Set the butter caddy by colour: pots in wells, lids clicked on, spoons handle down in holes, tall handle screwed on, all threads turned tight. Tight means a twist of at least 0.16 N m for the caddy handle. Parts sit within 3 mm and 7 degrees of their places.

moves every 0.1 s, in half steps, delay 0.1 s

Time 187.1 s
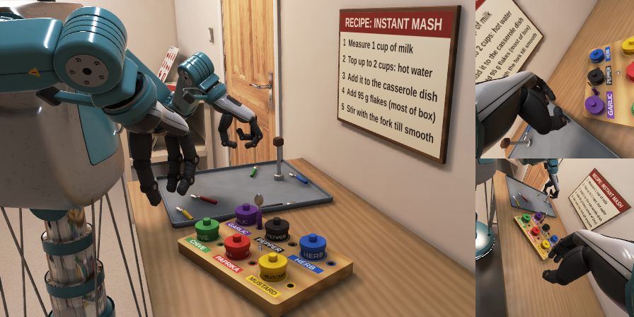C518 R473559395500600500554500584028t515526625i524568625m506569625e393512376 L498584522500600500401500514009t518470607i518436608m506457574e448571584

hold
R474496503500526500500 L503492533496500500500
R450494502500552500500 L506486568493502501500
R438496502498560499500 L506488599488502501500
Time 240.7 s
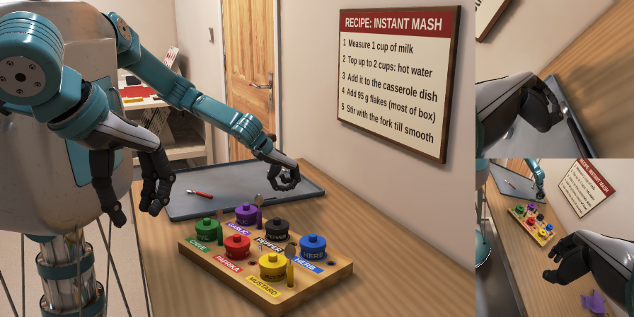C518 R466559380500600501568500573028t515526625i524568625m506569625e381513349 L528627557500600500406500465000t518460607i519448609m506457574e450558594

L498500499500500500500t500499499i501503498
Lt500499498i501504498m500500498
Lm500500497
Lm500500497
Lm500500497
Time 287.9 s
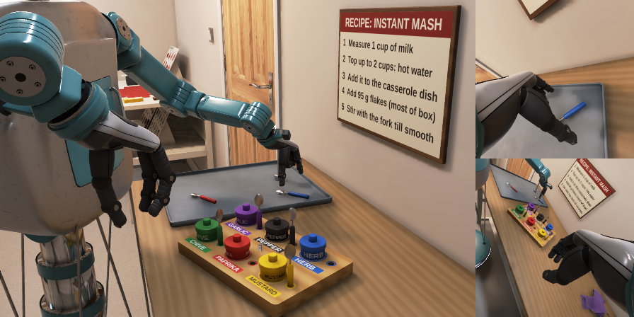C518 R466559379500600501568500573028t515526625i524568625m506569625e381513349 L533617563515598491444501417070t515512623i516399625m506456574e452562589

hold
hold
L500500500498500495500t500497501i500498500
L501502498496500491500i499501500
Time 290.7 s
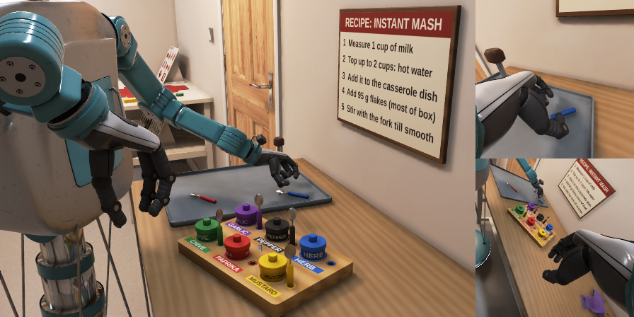C518 R466559379500600501568500573028t515526625i524568625m506569625e381513349 L534623562556575464445500416024t516481607i517428607m506457574e435566594

L500506500492498489500
L499506502492498489500t501494500i501505500
L497506501494500490500t500498500i500504500
L498508499494500490500t500497500i500504500
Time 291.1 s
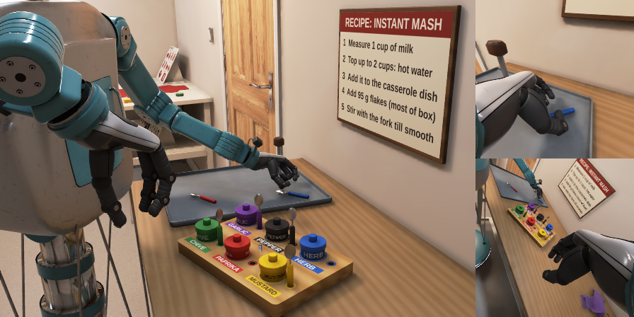C518 R466559379500600501568500573028t515526625i524568625m506569625e381513349 L534624562561569461446500416016t517476606i518434607m506456575e431568592

L500514500496500491500t500498500
L499518502496500494500t501496500
L499512502t501496500
Lt500499500i500502500m500500499
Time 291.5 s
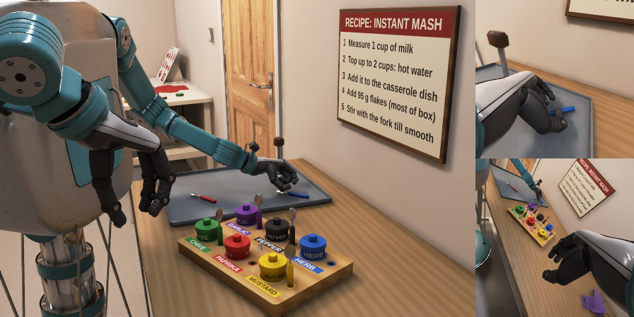C518 R466559379500600501568500573028t515526625i524568625m506569625e381513349 L534627562564565459446500416011t517472606i518436607m506457575e429571590

Lt500497499i501505499m500500497
Lt500500499i500501500m499500500
Lt500499500i500498500m500500501
hold
hold
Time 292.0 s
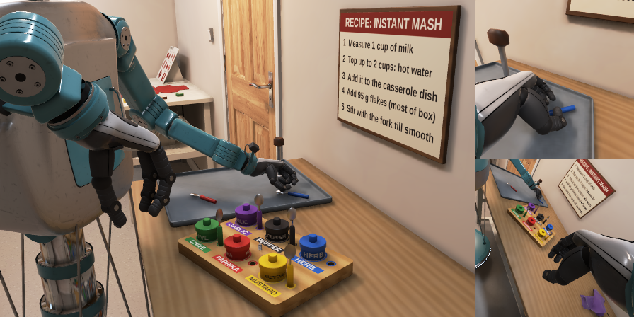C518 R466559379500600501568500573028t515526625i524568625m506569625e381513349 L534627562564565459446500416009t517470606i518436607m506457574e429571590

hold
L499518497e502506492
L498534495e501516480
L499534497499498497500e499516479
L500522500e501510485
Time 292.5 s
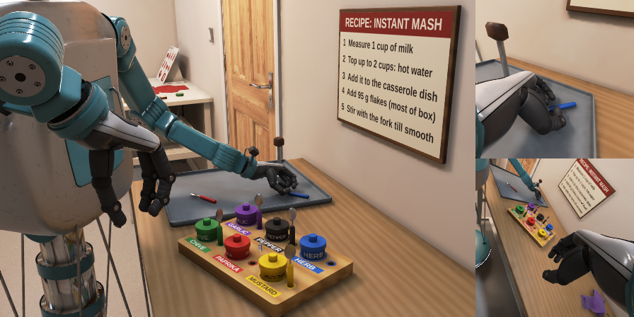C518 R466559379500600501568500573028t515526625i524568625m506569625e381513349 L534631561564565459446500416009t517470606i518436607m506457574e429573587

L500512500500500500500e499506493
hold
Lm500500502
Lt500497500i500502500
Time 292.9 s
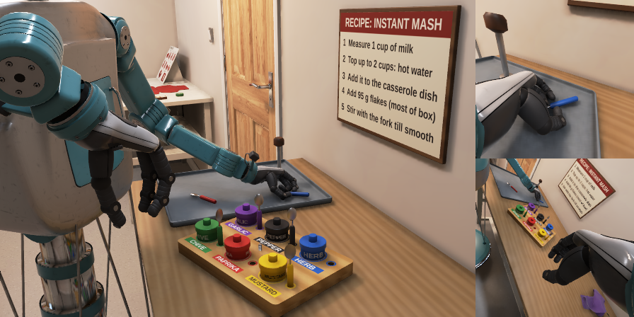C518 R466559379500600501568500573028t515526625i524568625m506569625e381513349 L534633561565564459446500416009t517470606i518436607m506457574e429574586

Lt500495500i500504500
Li500504500
Li500504500
Lt500501500i500505500
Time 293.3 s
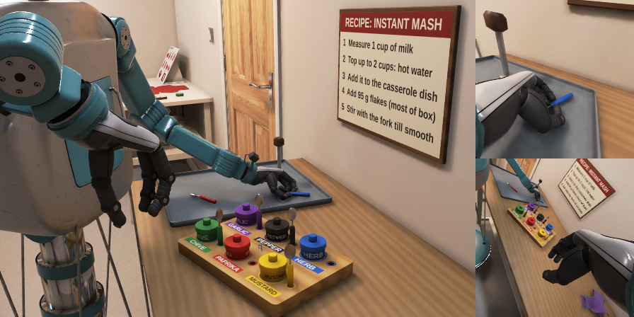C518 R466559379500600501568500573028t515526625i524568625m506569625e381513349 L534633561565564459446501416003t517466606i518439608m506457574e429574586

Lt500501499i500502499m500500499
Lt501497497i501504497m500500497
Lt501493496i501505496
Lm500500497
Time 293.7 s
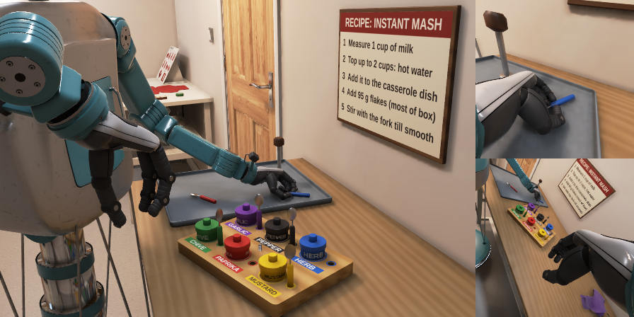C518 R466559379500600501568500573028t515526625i524568625m506569625e381513349 L534633561565564459446501416002t518466605i519442606m506456573e429574586

Lt500492497i501506498m500500497
Lm500500497
Lm500500497
Lm500500497
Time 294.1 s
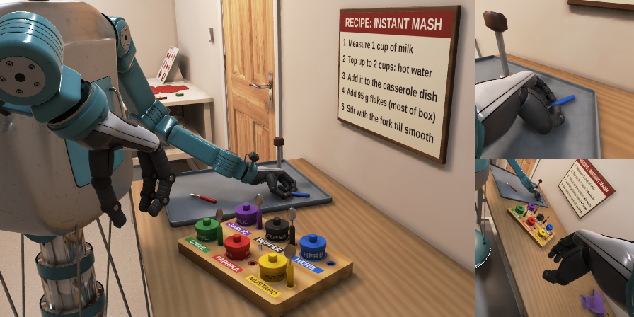C518 R466559379500600501568500573028t515526625i524568625m506569625e381513349 L534633561565564459446500416002t518465605i519442607m506456569e429574586

Lm500500497
Lm500500497
L500498500499502502500
L503472499504512506500i501507497m500500497
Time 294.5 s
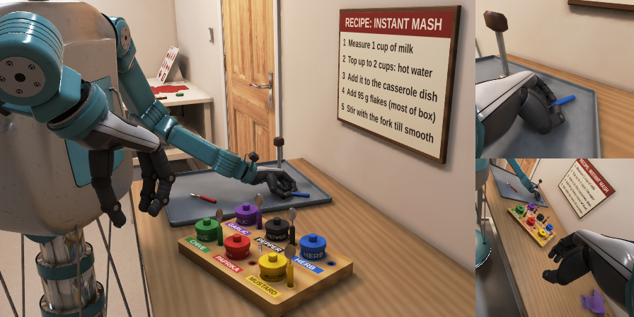C518 R466559379500600501568500573028t515526625i524568625m506569625e381513349 L534633561565564459446500416001t518465605i518442607m506455566e429574586

L508440497508526511500
L515422488514542516500t501493498m500499498
L522420478519552521500t501493497i501508496
L530424468523556521500
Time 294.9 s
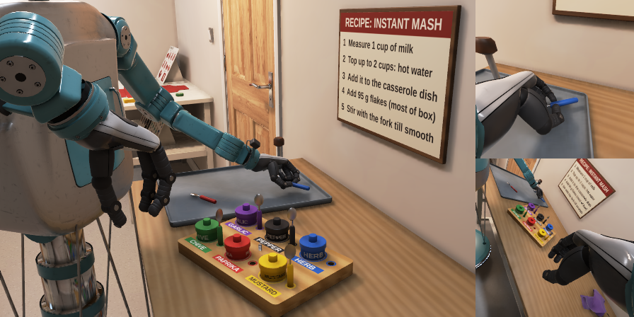C518 R466559380500600501568500573028t515526625i524568625m506569625e381513349 L536619558545575451426501433001t517464605i518442608m506455563e439557600

L531430460524558519500t502492497i502508496
L534436450526558515500
L538442443528558512500
L539448437529558510500
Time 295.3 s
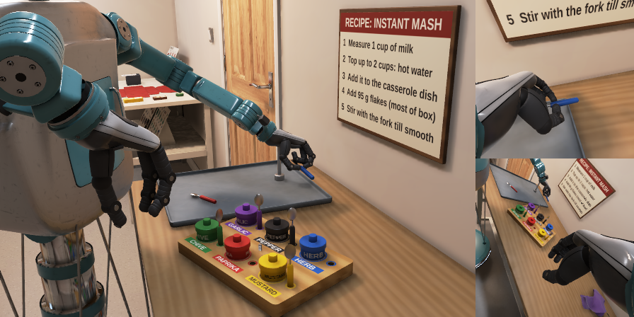C518 R466559379500600501568500573028t515526625i524568625m506569625e381513349 L541608550519586453407501464001t518464606i519442608m506455563e454543602

L538454429529558508500
L536462424530558504500t501494497
L532466422530558499500t501493497e567490447
L527470420531558496500t500496498i500506497e565490443
